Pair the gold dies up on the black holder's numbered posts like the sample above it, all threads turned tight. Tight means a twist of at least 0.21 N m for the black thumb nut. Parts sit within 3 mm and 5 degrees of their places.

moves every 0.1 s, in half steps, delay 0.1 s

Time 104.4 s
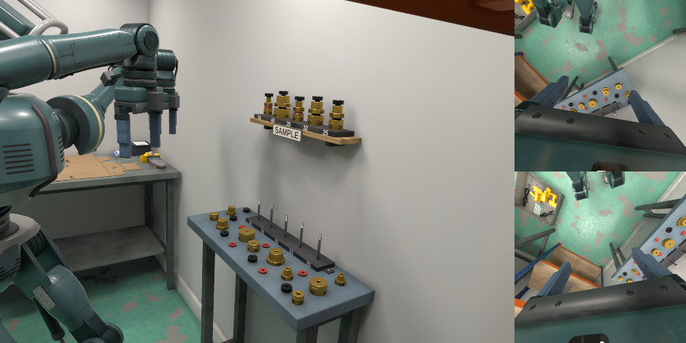C515 R442541438500600500522500597110e401505377 L433548523500600500522500597110e388498583

hold
B502500503
B506501512
B512503525
B519504538
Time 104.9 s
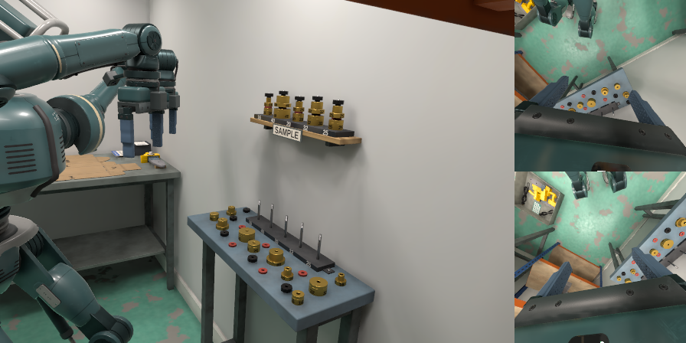C515 R444541439500600500520500598110e403505377 L433547525500600500520500598110e388498584

B525505549
B530506559
B533508567
B536509574
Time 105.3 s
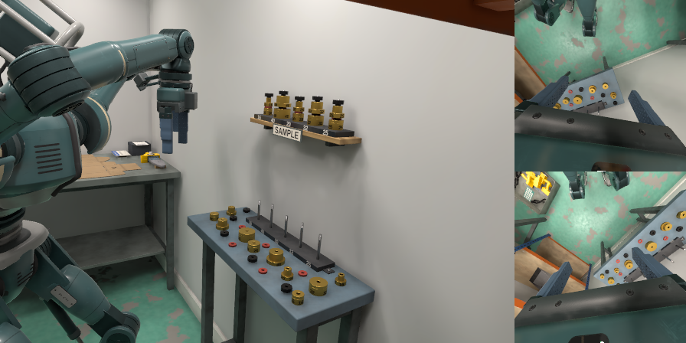C515 R459541455500600500505500600110e425505386 L435548538500600500505500600110e382498589

B538509577
B539509579
B539510579
B538510577
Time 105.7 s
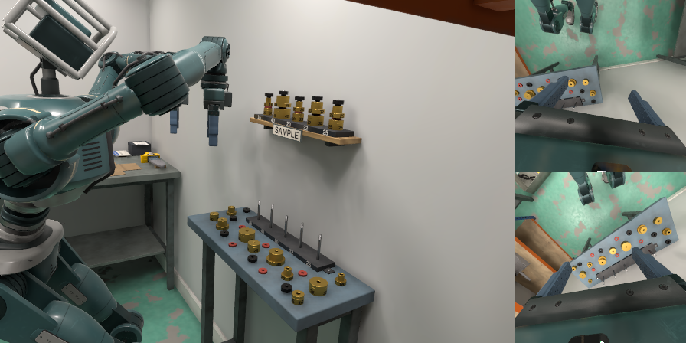C515 R476541483500600500482500598110e458505408 L434548558500600500482500598110e371498595

B536509571
B532507564
B528506556
B523505547
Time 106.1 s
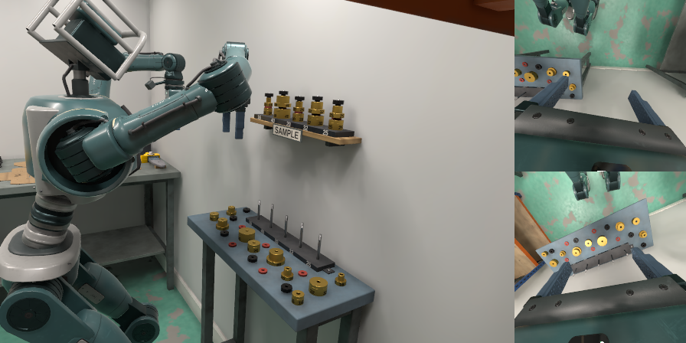C515 R486541513499600500461500592110e489505440 L429548578500600500461500592110e357498600

B517504535
B511502523
hold
hold
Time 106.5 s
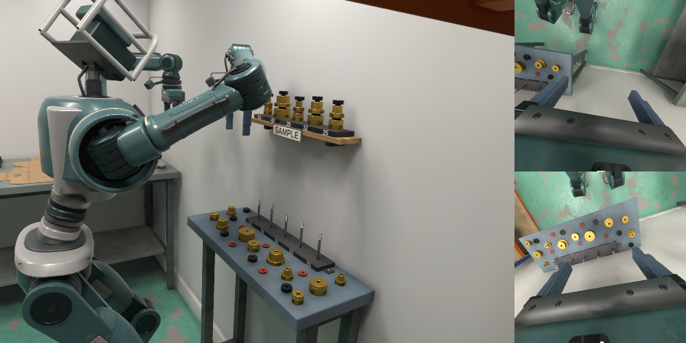C515 R488541524500600500454500589110e495505450 L426548584500600500454500589110e353498601

hold
hold
hold
hold
R503502498
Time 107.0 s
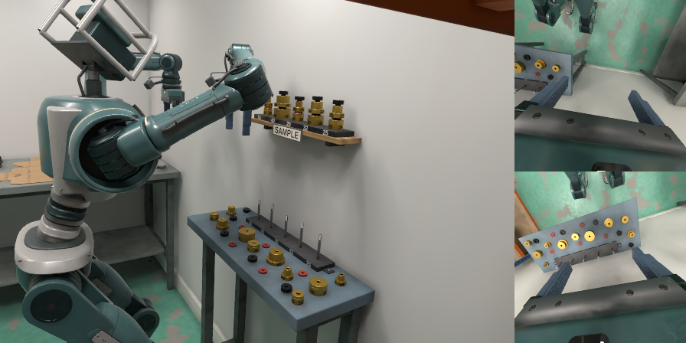C515 R487541523500600500454500589110e496505450 L426548583500600500454500589110e353498600

R512508493502504499500
R524516483502506499500
R537524472503510498500e517526466
R548534463505514497500e521536454
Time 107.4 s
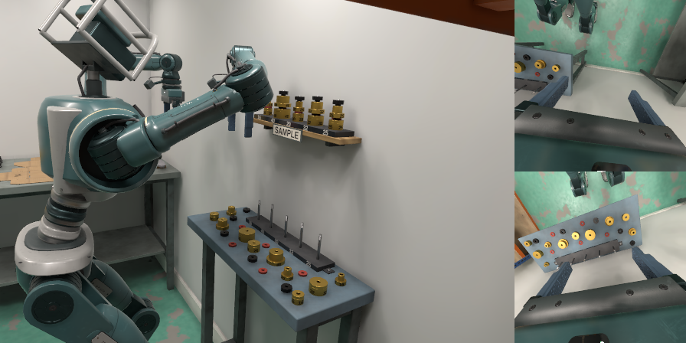C515 R490542522500600501456500590110e497506448 L426548583500600500454500589110e353498600

R558544453506518494500e522542440
R565554441506520494500e520548429
R566564431506522494500e515554421
R566570420505526492500e508560413
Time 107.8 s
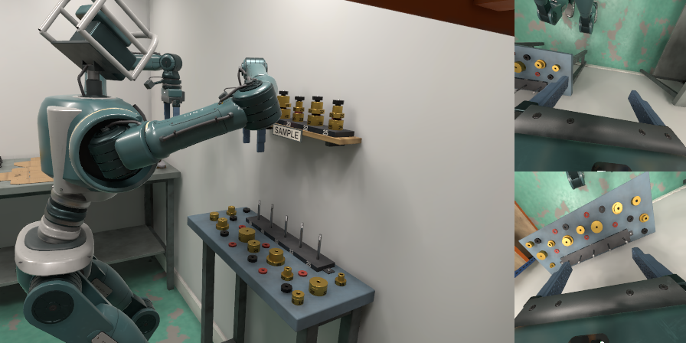C515 R502551512504600505467497595110e501515436 L426548583500600500454500589110e353497600

R562576410504528491500e499562402
R557578402503528489500e489560401
R546580396502528487500e478560399
R536578391501528486500e467558401
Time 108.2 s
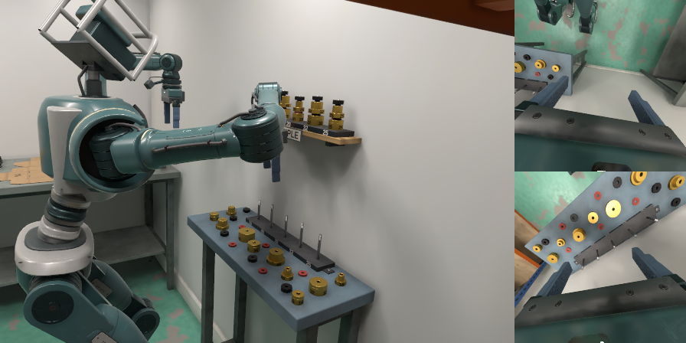C515 R517569491513599506489495599110e500531411 L426548583500600500454500589110e353498600

R524572391499526487500e457548404
R514566393497524488500e451542413
R505558398497522488500
R500550404494520487500
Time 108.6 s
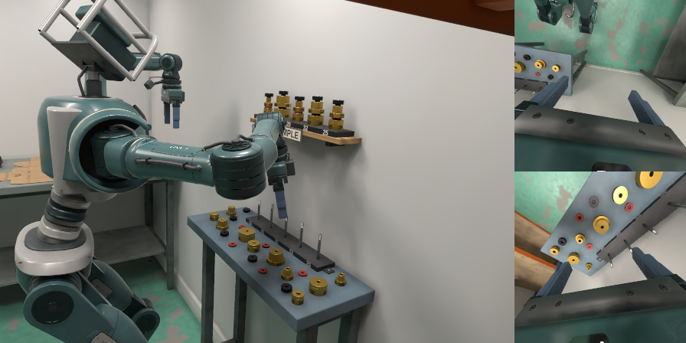C515 R521583471522597503505496600110e493538396 L426548583500600500454500589110e353498600

R493542413495518489500
R489532425494516490500
R488524439495512491500
R488518453496508493500
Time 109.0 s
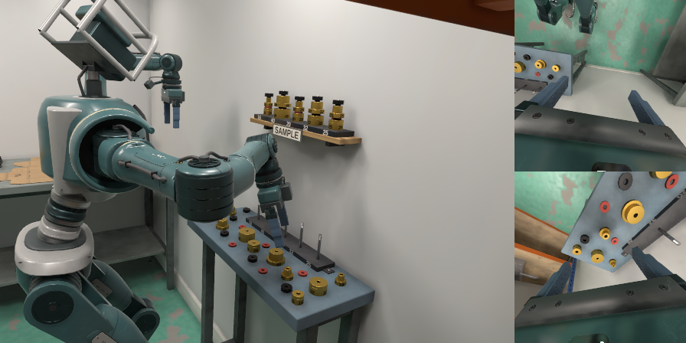C515 R520592450531595495520498598110e478542380 L426548583500600500454500589110e353498600

R492510468497506495500
R496506482
R498502492500502500500
hold
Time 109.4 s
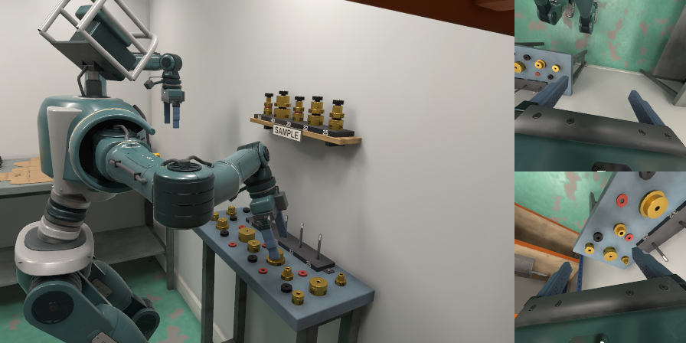C515 R519594444534594493523499597110e474542377 L426548583500600500454500589110e353498600

hold
R501500502
R503504498500500500460
R515524486500500500460
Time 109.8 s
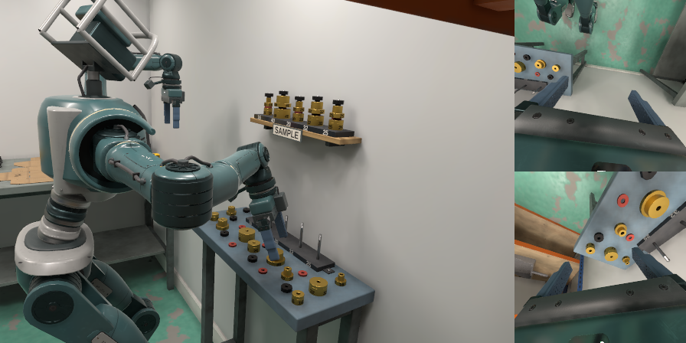C515 R519595444534594493523499597109e474542377 L426548583500600500454500589110e353498600

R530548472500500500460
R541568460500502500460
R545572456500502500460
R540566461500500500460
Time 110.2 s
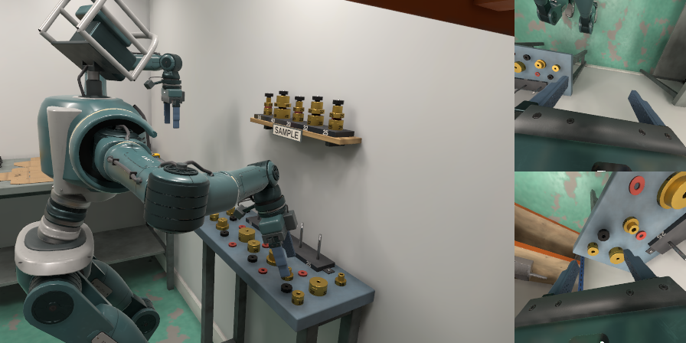C515 R525605438534594492524499597077e473543375 L426548583500600500454500589110e353498600

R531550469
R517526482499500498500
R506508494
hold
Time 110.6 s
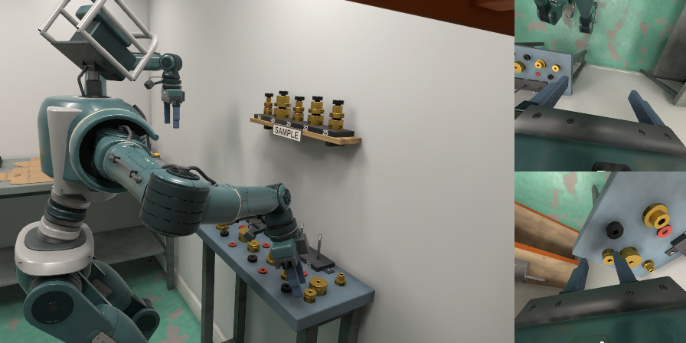C515 R531614432534594492524500597042e472544375 L426548583500600500454500589110e353498600

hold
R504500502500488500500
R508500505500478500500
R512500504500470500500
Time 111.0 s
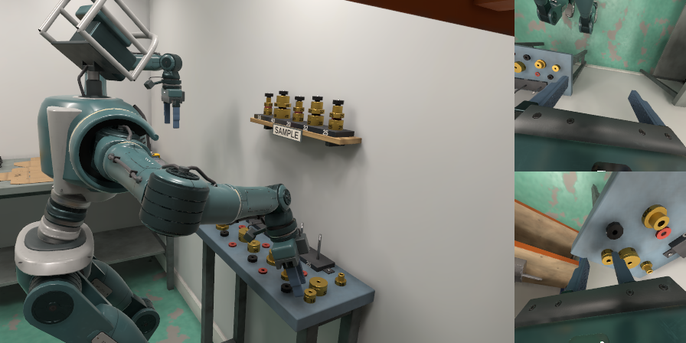C515 R531614433534594494518500598041e472544375 L426548583500600500454500589110e353498600

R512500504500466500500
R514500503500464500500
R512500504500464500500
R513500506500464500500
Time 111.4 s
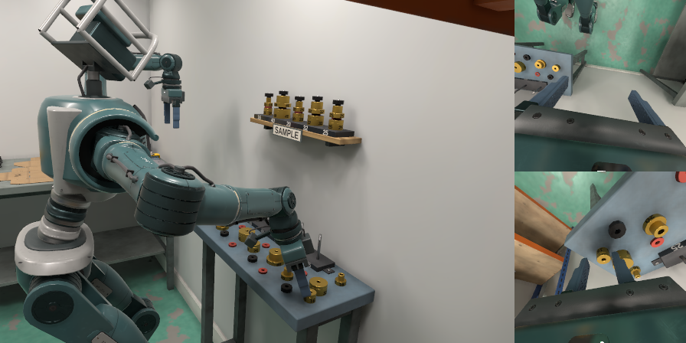C515 R534614434535594504490500600041e470544374 L426548583500600500454500589110e353498600

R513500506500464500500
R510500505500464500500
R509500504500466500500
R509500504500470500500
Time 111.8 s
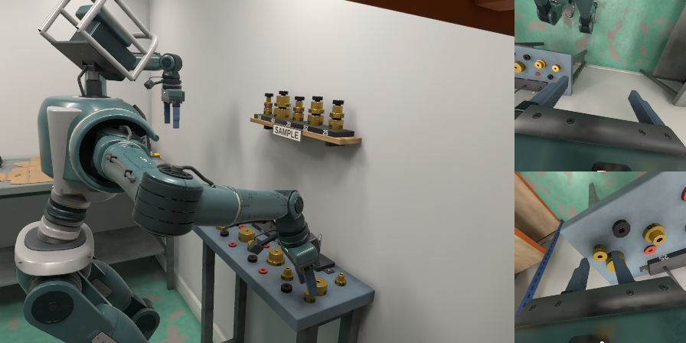C515 R536614435533594511468500595041e470544374 L426548583500600500454500589110e353498600

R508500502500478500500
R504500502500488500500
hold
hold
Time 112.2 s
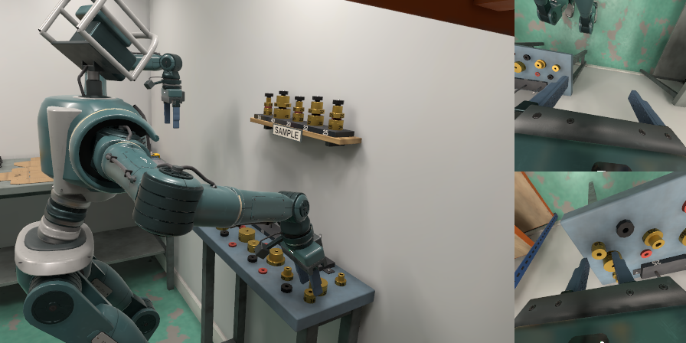C515 R538614435531594516455500589041e470544374 L426548583500600500454500589110e353498600

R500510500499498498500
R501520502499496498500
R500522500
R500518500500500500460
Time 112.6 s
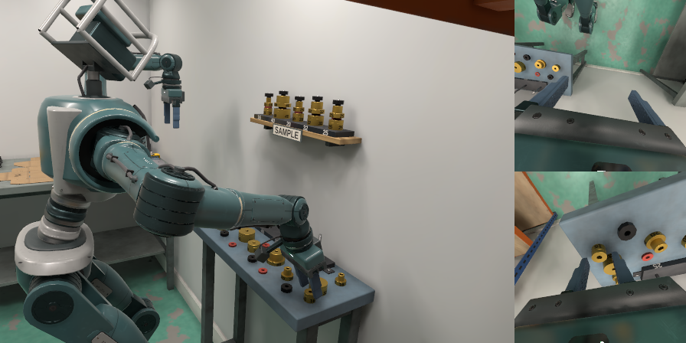C515 R538617436531594516454500589041e470544374 L426548583500600500454500589110e353498600

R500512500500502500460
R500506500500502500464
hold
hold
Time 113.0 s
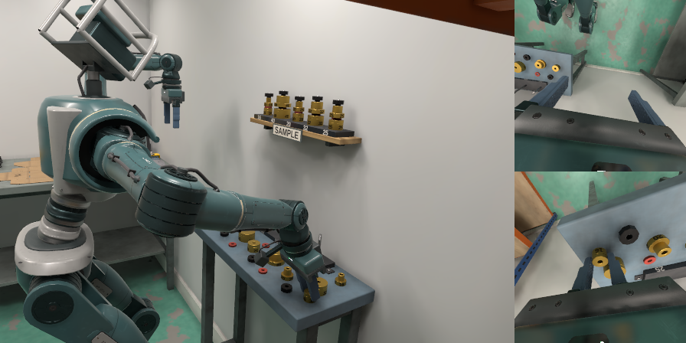C515 R538619436531594516455500589027e471544374 L426548583500600500454500589110e353498600

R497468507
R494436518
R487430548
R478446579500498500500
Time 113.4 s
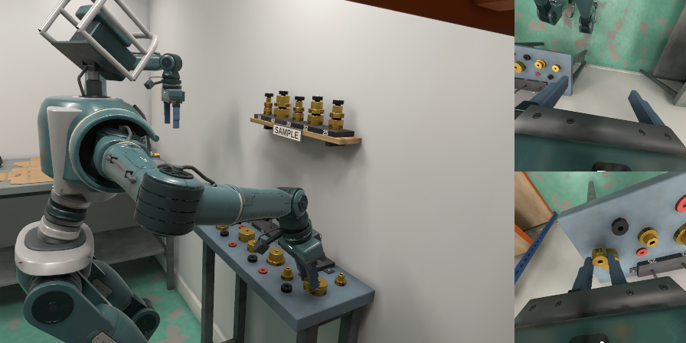C515 R536609440531594516455500589027e471544374 L426548583500600500454500589110e353498600

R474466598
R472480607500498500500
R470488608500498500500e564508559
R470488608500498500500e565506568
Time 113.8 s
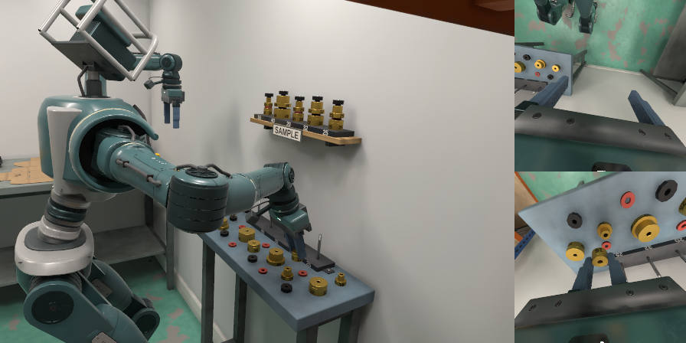C515 R531604459531594516454501589027e479545381 L426548583500600500454500589110e353498600

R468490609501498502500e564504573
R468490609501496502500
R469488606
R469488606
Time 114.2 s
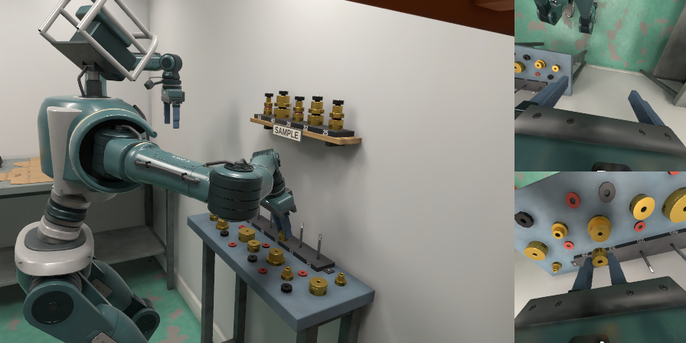C515 R524602482530594516452500588027e493546396 L426548583499600500454500589110e353498600

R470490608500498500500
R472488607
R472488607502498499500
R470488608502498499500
